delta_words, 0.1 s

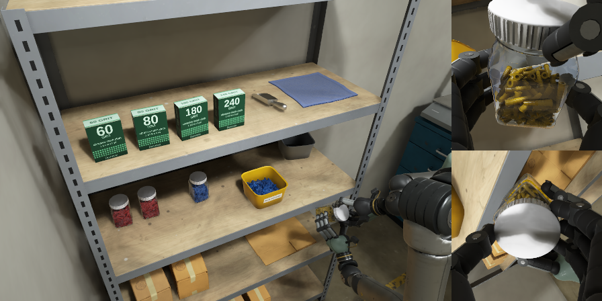R 451 923 884, -47 70 53, 72 66 -22, 62, tips 0 -40 145, 23 31 146, 0 40 146, -23 33 147. L 416 976 911, -22 -50 84, 87 29 40, 62, tips 0 44 145, 23 -36 147, 0 -36 147, -23 -36 147. Camera 957, 0 58 81, 100 0 0

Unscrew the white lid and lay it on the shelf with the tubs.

R up 3 away 1 tipaway 12 ccw 18 tipright 13 close 15t500524494i500488498m500486498r500486497 L down 1 near 1 tipaway 0 close 15t500475496i500514498m500514498r500514498
